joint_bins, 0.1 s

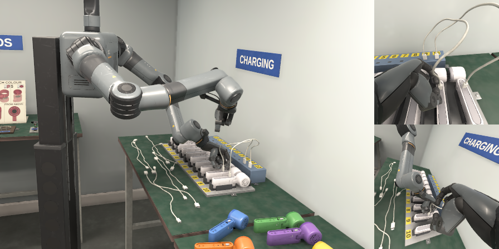R joints 41 53 -33 96 101 -72 -37, 566 -143 274, -15 17 -97, 27 96 12, 9, tips 17 29 108, 26 64 109, 6 44 75, -13 41 67. L joints 51 26 -92 78 4 -55 149, 611 -27 66, 26 -46 -85, -82 -56 5, 2, tips 17 -32 107, 25 -55 109, 6 -45 63, -14 -43 56. Torso joints 795. Base. Camera 439 -1430 627, 1 97 -25, 100 1 5

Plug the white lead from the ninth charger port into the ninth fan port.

122 131 128 131 131 122 111 23 128 128 128 128 128 128 128 128 128 128 128 128 128 138 128 147 128 119 127 43 128 130 128 128 125 128 128 129 130 128 128 129 128 128 128 128
